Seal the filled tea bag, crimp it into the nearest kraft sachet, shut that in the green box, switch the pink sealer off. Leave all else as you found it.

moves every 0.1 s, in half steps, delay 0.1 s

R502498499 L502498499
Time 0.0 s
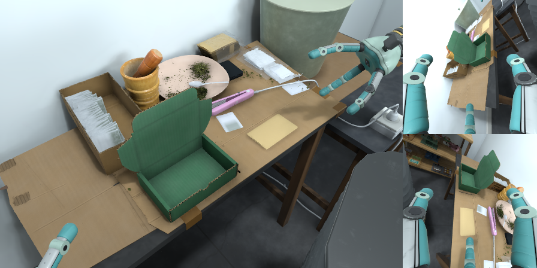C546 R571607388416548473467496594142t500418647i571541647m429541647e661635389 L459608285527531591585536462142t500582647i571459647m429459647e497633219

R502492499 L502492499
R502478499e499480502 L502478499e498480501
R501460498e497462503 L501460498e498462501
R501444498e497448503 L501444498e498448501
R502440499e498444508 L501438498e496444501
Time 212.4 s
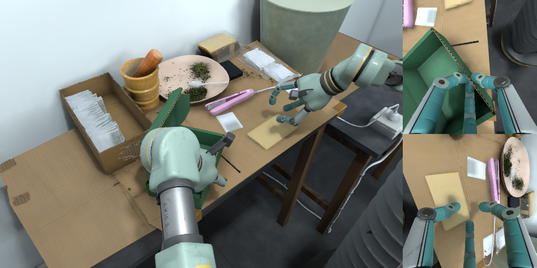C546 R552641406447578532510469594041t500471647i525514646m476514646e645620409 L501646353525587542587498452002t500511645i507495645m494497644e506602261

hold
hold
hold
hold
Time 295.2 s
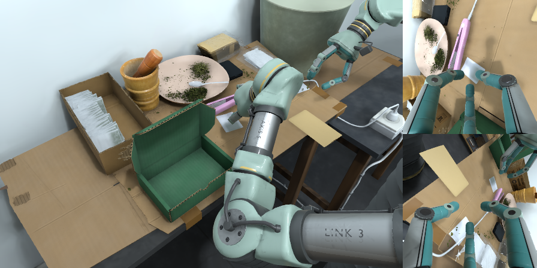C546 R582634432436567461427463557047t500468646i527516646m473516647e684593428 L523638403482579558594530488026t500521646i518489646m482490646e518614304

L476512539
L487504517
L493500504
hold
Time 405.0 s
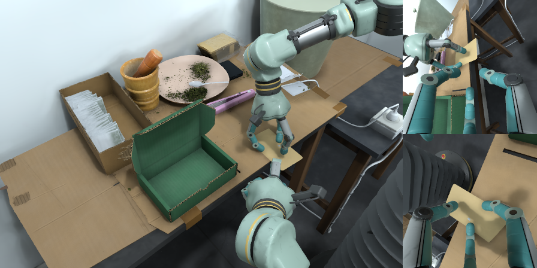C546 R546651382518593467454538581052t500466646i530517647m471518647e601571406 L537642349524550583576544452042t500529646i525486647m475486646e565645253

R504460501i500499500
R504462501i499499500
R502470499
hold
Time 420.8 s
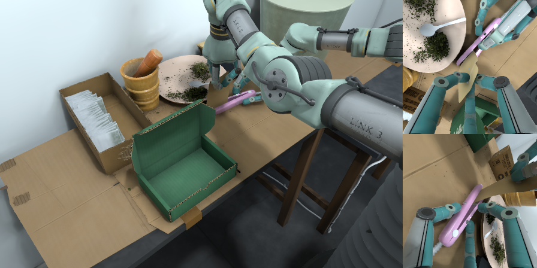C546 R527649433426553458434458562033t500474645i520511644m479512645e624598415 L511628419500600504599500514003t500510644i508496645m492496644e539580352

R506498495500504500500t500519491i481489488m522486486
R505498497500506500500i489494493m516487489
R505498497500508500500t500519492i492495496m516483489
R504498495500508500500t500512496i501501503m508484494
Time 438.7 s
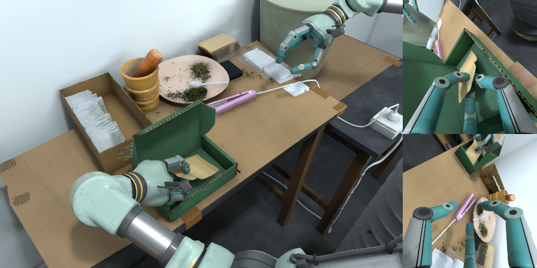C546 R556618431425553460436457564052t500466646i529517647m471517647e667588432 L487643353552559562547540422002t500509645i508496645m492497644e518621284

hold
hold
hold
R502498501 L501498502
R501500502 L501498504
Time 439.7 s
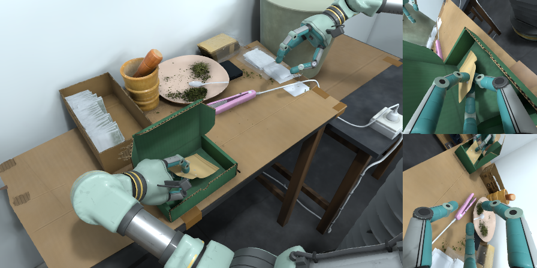C546 R556619431425553460436457564052t500466646i529517647m471517647e667588432 L487643353552559562547540422002t500509645i508496645m492497644e518620285

L500494500497500503500t500498499i495502498m503500499
L500494500495500503500t500503501i501498500m498497501
L501496498494500505500t500505501i504496501m495496502
L501496498494500505500t500507501i506496501m494495502
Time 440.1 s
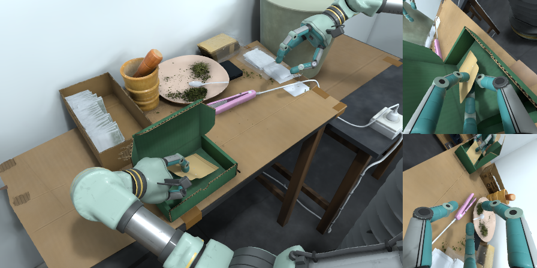C546 R556619431425553460436457564052t500466646i529517647m471517647e667588432 L487642354551561560546539421005t500511646i509495646m491496645e518620285

L502496499496500505500t500506501i506496501m494496501
L502494499497500503500
L502494499497500503500t500504500i504498500m496498500
L501494498495500503500m497498500
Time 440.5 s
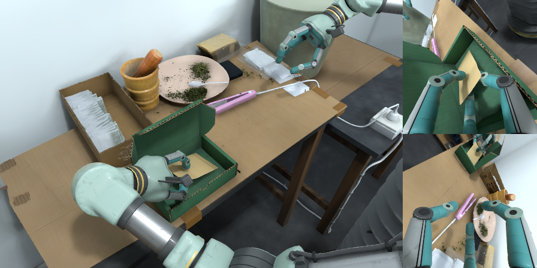C546 R556619431425553460436457564052t500466646i529517647m471517647e667588432 L487642353550564559545539420020t500518647i515491647m485491646e517620284

L497492491492500506500
R501496498 L491488483489500509500t500502500i502499500m498499500
R497494491494504498500 L485482473485500514500
R491492483489510495500 L483478466483500516500t500502500i502499500m498499500
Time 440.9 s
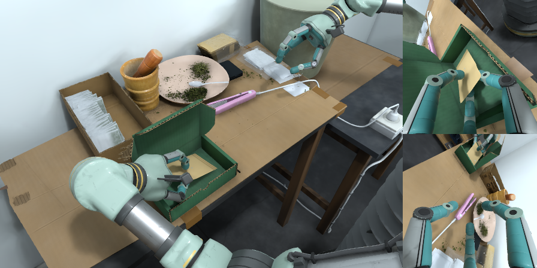C546 R556619431425553460436458564052t500466646i529517647m471517647e667588432 L485641352547569555544536418026t500521646i518490646m482490647e516618283

R483490472483518493500 L484472462483500516500i502499500
R479488467478526489500 L488466457484500512500t500504500i504498500m496498500
R476488462474530488500 L494452450489500509500m497498500
R474488461472530488500 L499440441494498505500t500504500i504498500m497498500
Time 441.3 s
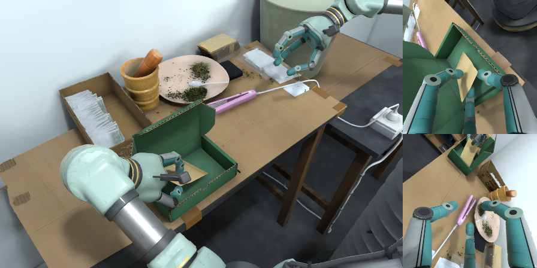C546 R553617427423552463442469575052t500466646i529517647m471517647e667587432 L482637345540578547541531414032t500524646i521488646m479488647e512614277

R475486459472530488500e485472508 L499440441498492499500t500503500i503498500m497498500
R475486459472530488500 L497448445502486492500t500503500i503498500m497498500
R475486459474530488500 L491466460504476487500
R474486461474530488500 L488484471508470481500t500502500i502499500m498499500
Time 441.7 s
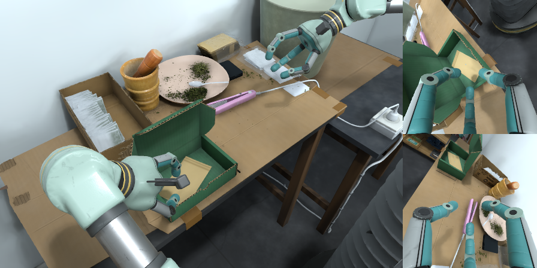C546 R547615420421553469456487589052t500466646i529517647m471517647e665582434 L481627334538579549546530417041t500528646i524486646m476486647e509608265

R474486461472530488500 L487498481508464479500
R474486461472530488500 L486506485510464480500t500502500i501499500m499499500
R474486461472530488500 L487508488510464480500m499499500
R475486459472530488500 L486508490510464480500i501499500m499499500e525532493
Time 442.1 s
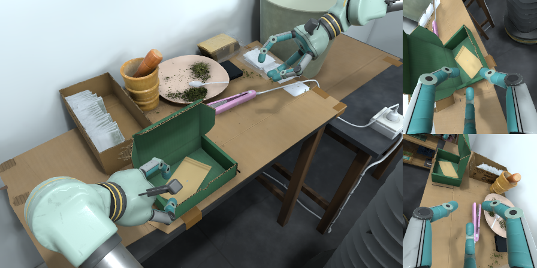C546 R542614413420554475473505596052t500466646i529517647m471517647e660576435 L478627331535571561567527430044t500530646i526485646m474485647e511610258

R475486459472532488500 L488508490510464480500t500501500e526534495
R475488459472532488500 L488508490510464480500t500501500i502499500m498499500e528534496
R474486461472532488500 L488508490510464480500t500501500e529532494
R474486461472532490500 L488506490510464480500t500502500e529530494
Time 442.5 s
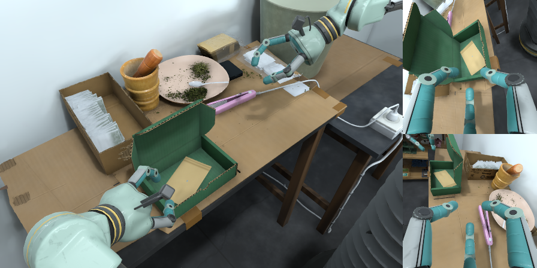C546 R537612406420557481493523597052t500466646i529517647m471517647e653573434 L475629330529563573583521449047t500531646i527484647m473484647e516616256

R474486461472532490500 L488506490510464480500t500501500e530530496
R473486463472530488500 L489506488510462480500t500501500i501499500m499499500e532532497
R473486463472530488500 L488506490510462480500t500501500e532532499
R472486460472530488500 L488508490508466479500e531530501
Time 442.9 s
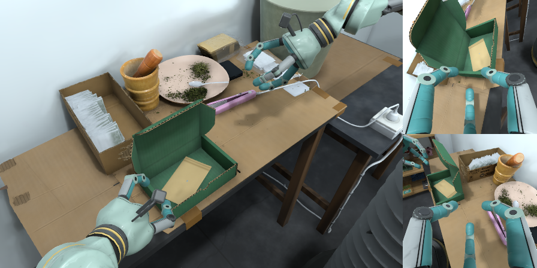C546 R532610399421560486514539591052t500466646i529517647m471517647e645574432 L472630328518555582595512471050t500533647i528483647m472483647e522621254

R474486461478524491500e448558470 L492504493506474485500i501500500m499500500
R480486469483520493500e453622448 L495502494505482491500
R485488475487516494500e446674415 L499500498504488495500
R490488485487516496500e435682383 L501498498504492495500
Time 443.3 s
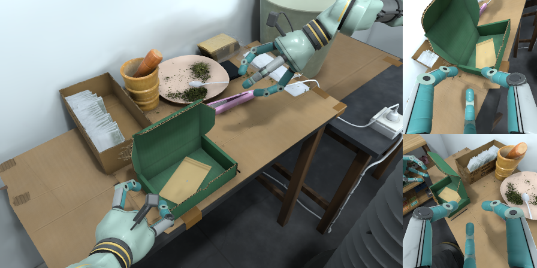C546 R527608393423563489529550582052t500466646i529517647m471517647e636583427 L470631327510550586599504487052t500534647i529483647m471483647e526626254

R489488486487516496500e417668350
R494496492487516494500e413636335 L502498499501498498500
R500502494491512495500e435584374
hold
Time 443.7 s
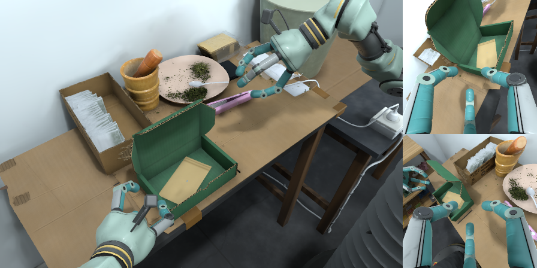C546 R524607390424565490537556574052t500466646i529517647m471517647e623613404 L470632327508549587599502490052t500534647i529483647m471483647e527627254

R504500501501504498500
hold
hold
R491496502 L501502504
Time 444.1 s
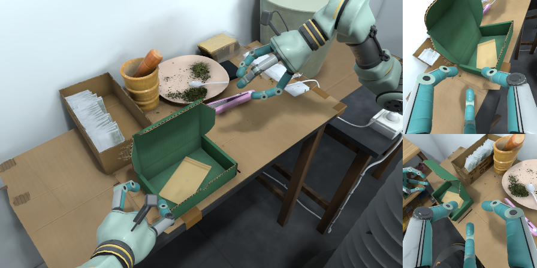C546 R525607390425566491540556573052t500466646i529517647m471517647e619617396 L470632327508549587599502490052t500534647i529483647m471483647e528627254

R480496504502498501500 L500508513
R457498510504496499500 L503520526
R437498515506494500500 L502528534
R420498518508494500500 L502530534
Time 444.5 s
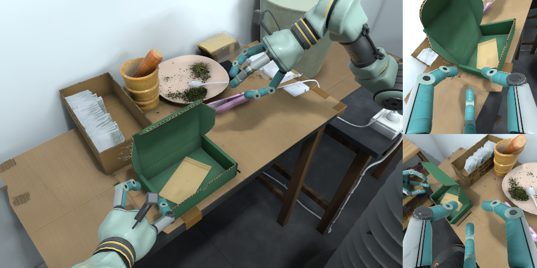C546 R519608391426566491539554574052t500466646i529517647m471517647e616616395 L470634330508549587599502490052t500534647i529483647m471483647e528628256

R417500513508494500500 L503528526
R428504497506496500500 L502526513
R446508480 L503522505
R465508471 L502520501
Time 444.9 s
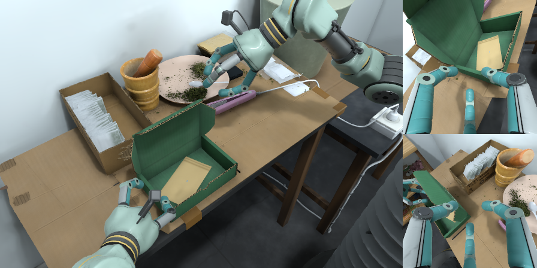C546 R505609393426567491537551578052t500466646i529517647m471517647e607608393 L470640335508549587599502490052t500534647i529483647m471483647e529630261

R480506475 L502516499
R490502485 L502512499
hold
Lt500501501
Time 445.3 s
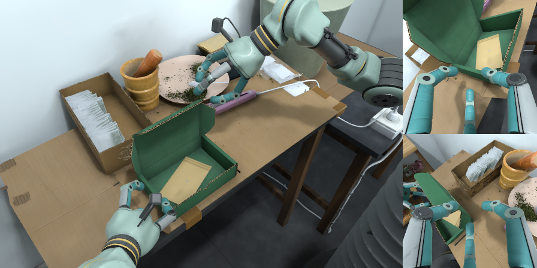C546 R501610389426567491537551578052t500466646i529517647m471517647e604607389 L470641335508548587599501490052t500533646i529483647m471483647e530631262

hold
Lt500502501
L504510499
hold
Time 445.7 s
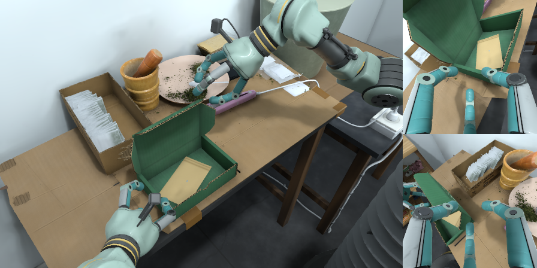C546 R500610389426567491537551578052t500466646i529517647m471517647e603607389 L469641335509548587599501490052t500534646i529483647m471483647e529630262

hold
hold
hold
hold
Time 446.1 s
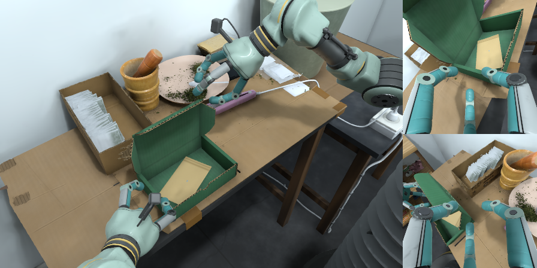C546 R500610389426567491537551578052t500466646i529517647m471517647e603607389 L470641335509548587599501490052t500534646i529483647m471483647e529630262

hold
hold
Lt500502501
hold
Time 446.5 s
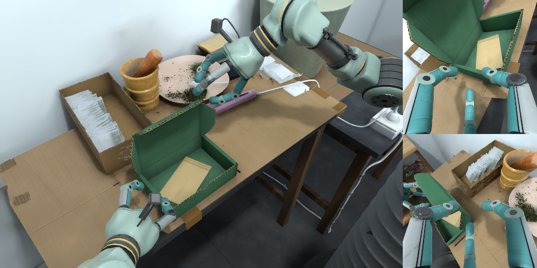C546 R500610389426567491537551578052t500466646i529517647m471517647e603607389 L470641335509548587599501490052t500534646i529483647m471483647e529630262

hold
hold
L504510499497502503500
hold
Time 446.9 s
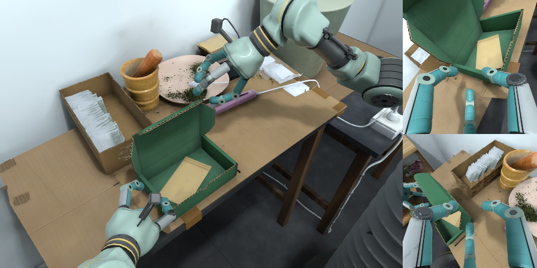C546 R500610389426567491537551578052t500466646i529517647m471517647e603607389 L470641335509548587599501490052t500534647i529483647m471483647e529630262

hold
hold
hold
hold
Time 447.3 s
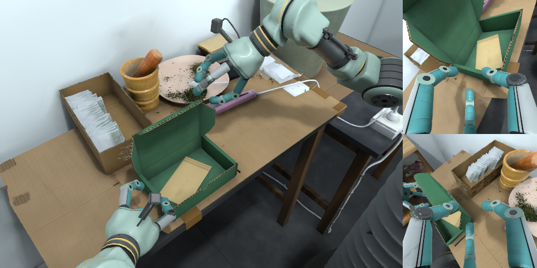C546 R500610389426567491537551578052t500466646i529517647m471517647e603607389 L470641335509548587599501489052t500534647i529483647m471483647e529630262

hold
hold
hold
hold
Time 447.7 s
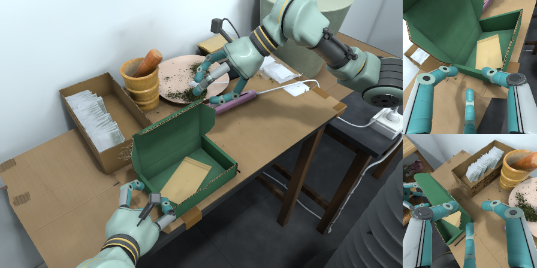C546 R500610389426567491537551578052t500466646i529517647m471517647e603607389 L470641335509548587599501489052t500534647i529483647m471483647e529630262

Lt500503501
hold
hold
hold
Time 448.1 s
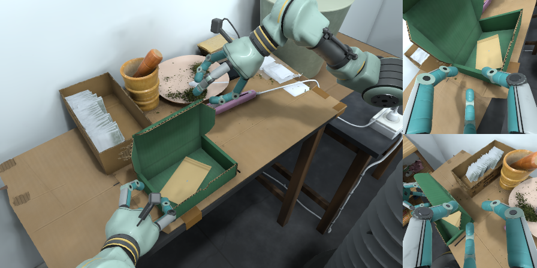C546 R500610389426567491537551578052t500466646i529517647m471517647e603607389 L470641335509548587599501489052t500534647i529483647m471483647e529630262

hold
hold
hold
hold
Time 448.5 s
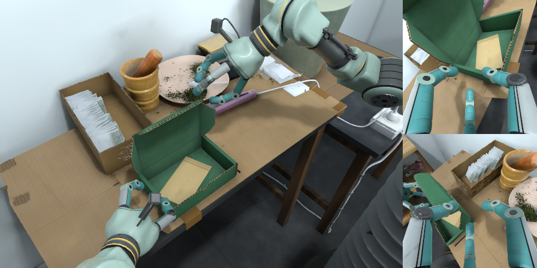C546 R500610389426567491537551578052t500466646i529517647m471517647e603607389 L470641335509548587599501489052t500534647i529483647m471483647e529630262

hold
hold
hold
Lt500502501
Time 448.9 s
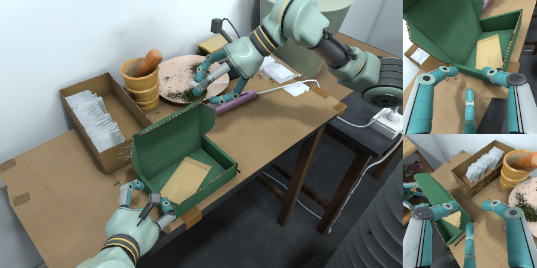C546 R500610389426567491537551578052t500466646i529517647m471517647e603607389 L470641335509548587599501489052t500534647i529483647m471483647e529630262

hold
hold
hold
hold
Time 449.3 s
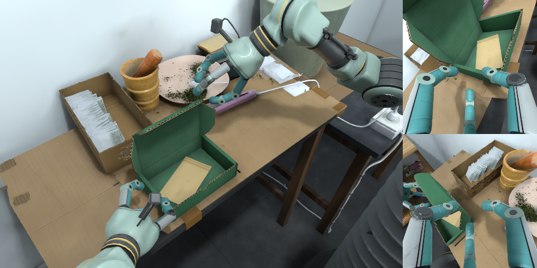C546 R500610389426567491537551578052t500466646i529517647m471517647e603607389 L470641335509548587599501489052t500534647i529483647m471483647e529630262

hold
hold
hold
hold
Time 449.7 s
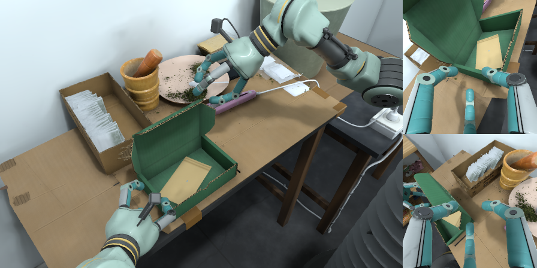C546 R500610389426567491537551578052t500466646i529517647m471517647e603607389 L470641335509548587599501489052t500534647i529483647m471483647e529630262

hold
hold
hold
hold
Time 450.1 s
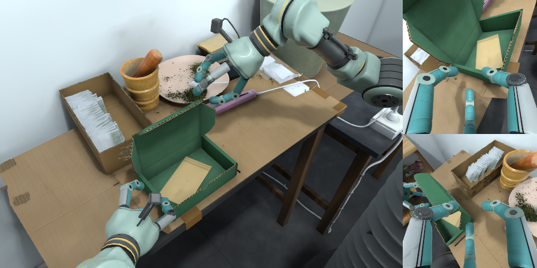C546 R500610389426567491537551578052t500466646i529517647m471517647e603607389 L470641335509548587599501489052t500534647i529483647m471483647e529630262

hold
hold
hold
hold
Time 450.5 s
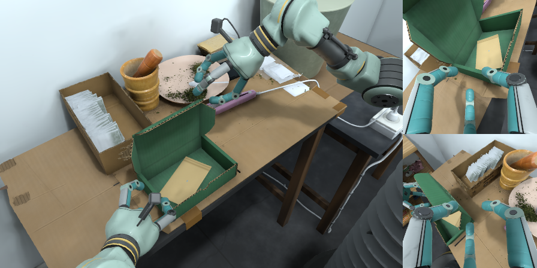C546 R500610389426567491537551578052t500466646i529517647m471517647e603607389 L470641335509548587599501489052t500534647i529483647m471483647e529630262

hold
Lt500503500
hold
hold
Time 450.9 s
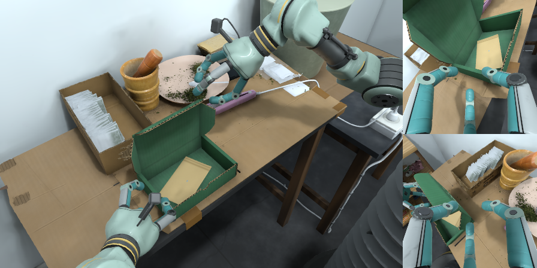C546 R500610389426567491537551578052t500466646i529517647m471517647e603607389 L470641335509548587599501489052t500534646i529483647m471483647e529630262

Lt500502501
hold
hold
hold
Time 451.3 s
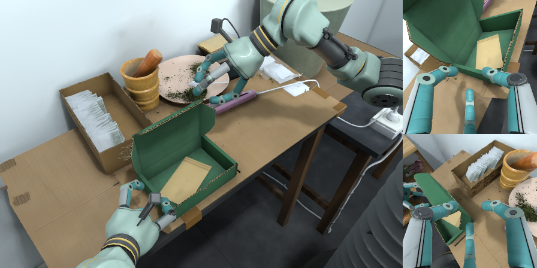C546 R500610389426567491537551578052t500466646i529517647m471517647e603607389 L470641335509548587599501489052t500534646i529483647m471483647e529630262

hold
hold
hold
hold
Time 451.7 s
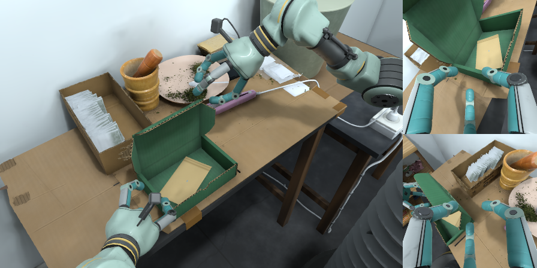C546 R500610389426567491537551578052t500466646i529517647m471517647e603607389 L470641335509548587599501489052t500534646i529483647m471483647e529630262

hold
hold
hold
hold
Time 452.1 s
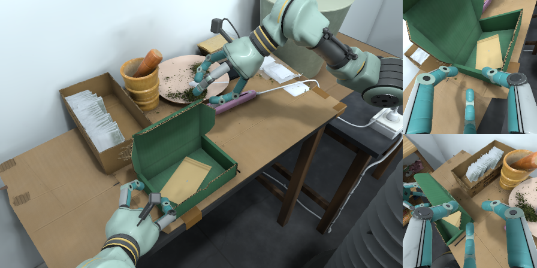C546 R500610389426567491537551578052t500466646i529517647m471517647e603607389 L470641335509548587599501489052t500534646i529483647m471483647e529630262

Lt500502502
hold
hold
hold
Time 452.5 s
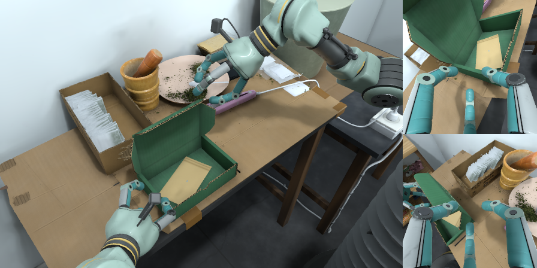C546 R500610389426567491537551578052t500466646i529517647m471517647e603607389 L470641335509548587599501489052t500534647i529483647m471483647e529630262

Lt500502500
hold
hold
hold
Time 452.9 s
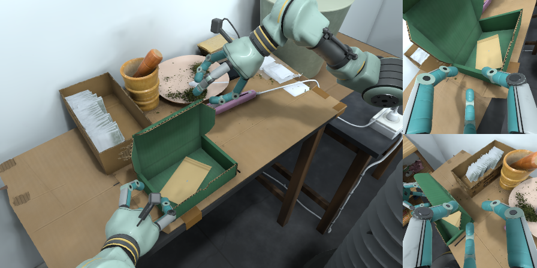C546 R500610389426567491537551578052t500466646i529517647m471517647e603607389 L470641335509548587599501489052t500534647i529483647m471483647e529630262

hold
hold
hold
hold
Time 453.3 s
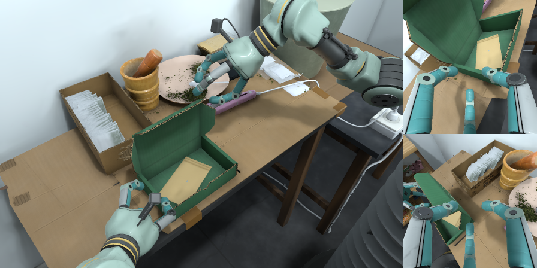C546 R500610389426567491537551578052t500466646i529517647m471517647e603607389 L470641335509548587599501489052t500534647i529483647m471483647e529630262

hold
hold
hold
hold
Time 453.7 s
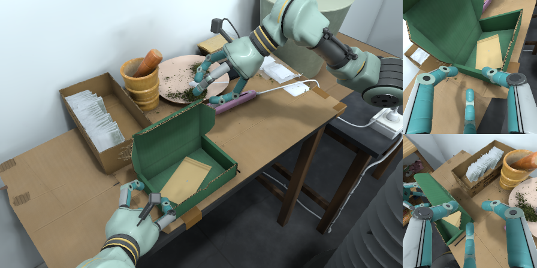C546 R500610389426567491537551578052t500466646i529517647m471517647e603607389 L470641335509548587599501489052t500534647i529483647m471483647e529630262

hold
hold
hold
hold
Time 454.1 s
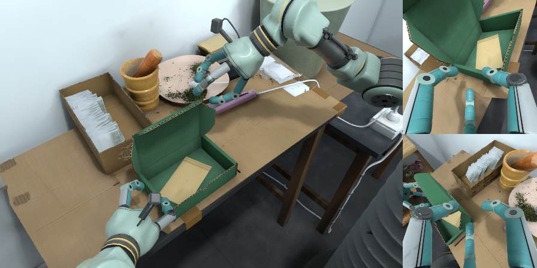C546 R500610389426567491537551578052t500466646i529517647m471517647e603607389 L470641335509548587599501489052t500534647i529483647m471483647e529630262

hold
hold
hold
hold
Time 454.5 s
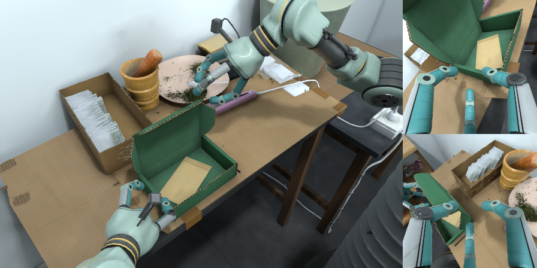C546 R500610389426567491537551578052t500466646i529517647m471517647e603607389 L470641335509548587599501489052t500534647i529483647m471483647e529630262

hold
hold
hold
hold
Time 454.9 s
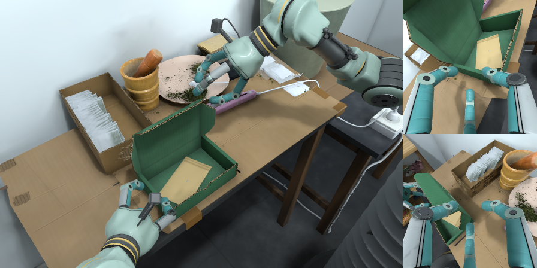C546 R500610389426567491537551578052t500466646i529517647m471517647e603607389 L470641335509548587599501489052t500534647i529483647m471483647e529630262

hold
hold
hold
hold
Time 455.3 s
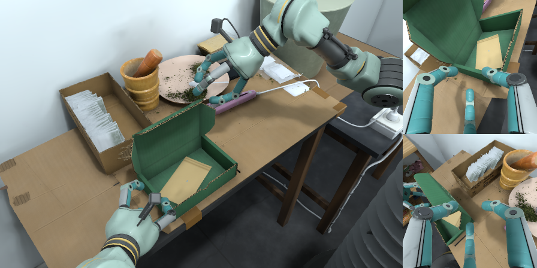C546 R500610389426567491537551578052t500466646i529517647m471517647e603607389 L470641335509548587599501489052t500534647i529483647m471483647e529630262

hold
hold
hold
hold
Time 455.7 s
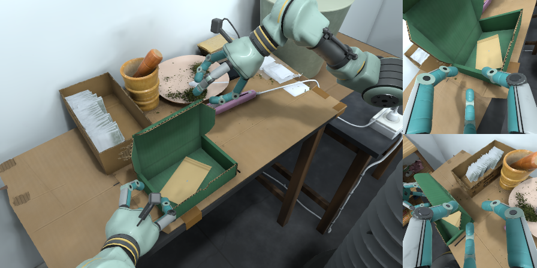C546 R500610389426567491537551578052t500466646i529517647m471517647e603607389 L470641335509548587599501489052t500534647i529483647m471483647e529630262

hold
hold
hold
hold
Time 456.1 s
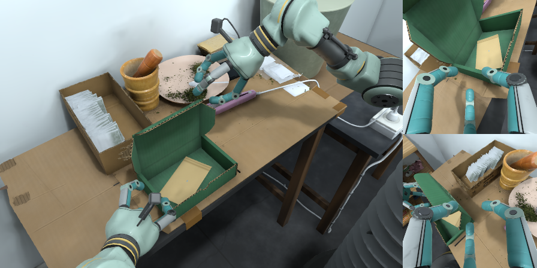C546 R500610389426567491537551578052t500466646i529517647m471517647e603607389 L470641335509548587599501489052t500534647i529483647m471483647e529630262

hold
R511502484509490498500
R520504468519482499500
R525508457525476499500
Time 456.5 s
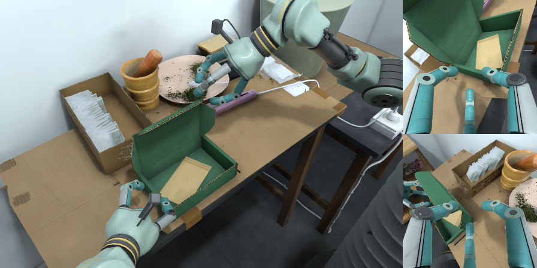C546 R501610387427567491534548580052t500466646i529517647m471517647e603607389 L470641335509548587599501489052t500534647i529483647m471483647e529630262

R525508457525476499500
R525514457520478502500 L502510499497502503500
R526520460517480505500 L502510501496506505500
R528524460514480508500 L502508501496508507500
